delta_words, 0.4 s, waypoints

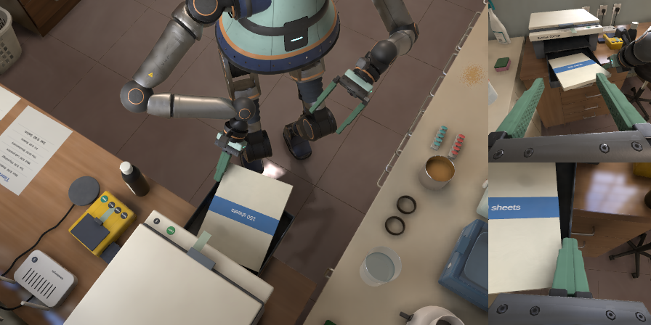R -135 1222 510, -36 74 -56, -84 0 54, 0. L 169 1039 593, -67 32 -67, -72 -5 69, 80. Camera 1281, -4 91 41, 100 5 0

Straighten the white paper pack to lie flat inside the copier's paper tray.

R right 39 down 1 away 3 ccw 3 open 1 L left 46 down 79 near 42 tipaway 7 ccw 5 tipright 7
